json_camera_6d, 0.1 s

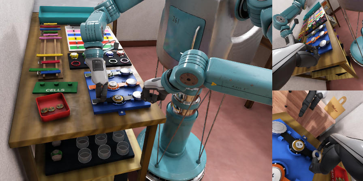R -125 24 744, -11 81 57, 27 58 -77, 15, tips 18 25 107, 18 67 108, 6 44 68. L 53 56 670, -9 82 56, 66 47 -58, 0, tips 33 -78 94, 29 -109 121, 5 -40 64. Base. Camera 1297, 11 -81 -57
{"right": {"position": [-0.125, 0.024, 0.744], "rotation": [0.956, -0.070, 0.284, 0.271, 0.579, -0.769], "gripper": 0.015, "thumb": [0.018, 0.025, 0.107], "index": [0.018, 0.067, 0.108], "middle": [0.006, 0.044, 0.068]}, "left": {"position": [0.053, 0.056, 0.670], "rotation": [0.744, -0.319, 0.587, 0.662, 0.473, -0.582], "gripper": 0.000, "thumb": [0.033, -0.078, 0.094], "index": [0.029, -0.109, 0.121], "middle": [0.005, -0.040, 0.064]}, "base": [0.000, 0.000, 0.000]}

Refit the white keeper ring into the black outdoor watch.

{"right": {"position": [-0.095, 0.017, 0.751], "rotation": [0.973, -0.030, 0.230, 0.204, 0.583, -0.787], "gripper": 0.001, "thumb": [0.018, 0.030, 0.104], "index": [0.019, 0.061, 0.105], "middle": [0.006, 0.044, 0.065]}, "left": {"position": [0.053, 0.056, 0.670], "rotation": [0.744, -0.319, 0.587, 0.662, 0.473, -0.582], "gripper": 0.000, "thumb": [0.033, -0.078, 0.094], "index": [0.029, -0.109, 0.122], "middle": [0.005, -0.040, 0.064]}, "base": [0.000, 0.000, 0.000]}
